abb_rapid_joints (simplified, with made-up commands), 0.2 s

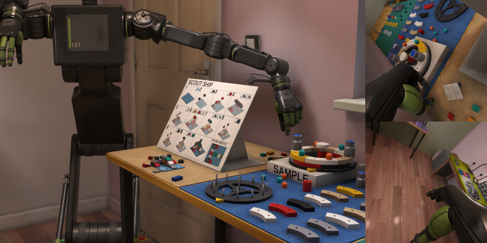R joints 75 43 -57 117 -125 98 -120, 493 -164 352, 0 0 -100, 100 0 0, 96, tips 15 -12 123, 21 106 124, 4 106 125, -13 107 122, -28 104 102. L joints 40 69 -43 37 92 -50 -38, 422 720 110, -17 10 -98, -98 -14 15, 12, tips 15 -28 125, 15 -65 126, 6 -44 74, -10 -40 66, -21 -39 60. Torso joints 474. Base. Camera 1983 328 416, -98 2 -17, 3 100 -1
T_ROB_R: MoveAbsJ [74.8,43.4,-57.2,116.7,-125.0,98.4,-120.2], v10, fine, tool0;
T_ROB_R: g_MoveTo 96.0;
T_ROB_R: Set_thumb [15.0,-12.0,123.1];
T_ROB_R: Set_index [21.1,105.6,124.2];
T_ROB_R: Set_middle [4.0,106.3,125.3];
T_ROB_R: Set_ring [-12.5,106.7,121.6];
T_ROB_R: Set_little [-28.2,104.4,102.2];
T_ROB_L: MoveAbsJ [40.5,68.6,-42.9,37.0,91.7,-49.7,-37.8], v10, fine, tool0;
T_ROB_L: g_MoveTo 11.7;
T_ROB_L: Set_thumb [15.1,-27.7,124.6];
T_ROB_L: Set_index [15.2,-65.0,125.9];
T_ROB_L: Set_middle [6.4,-43.7,74.4];
T_ROB_L: Set_ring [-10.0,-40.0,66.0];
T_ROB_L: Set_little [-21.5,-39.1,59.8];
Set_torso [474.2];
Set_base [0.0,0.0,0.0];

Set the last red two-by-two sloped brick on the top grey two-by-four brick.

T_ROB_R: MoveAbsJ [74.9,43.4,-57.1,116.8,-124.9,98.5,-120.2], v10, fine, tool0;
T_ROB_L: MoveAbsJ [33.2,69.5,-44.7,39.7,92.4,-39.3,-27.9], v200, fine, tool0;
T_ROB_L: g_MoveTo 11.9;
T_ROB_L: Set_thumb [15.4,-28.5,124.6];
T_ROB_L: Set_index [14.9,-64.8,125.9];
T_ROB_L: Set_middle [6.3,-43.6,74.7];
T_ROB_L: Set_ring [-10.1,-40.0,65.6];
T_ROB_L: Set_little [-21.3,-39.1,59.8];
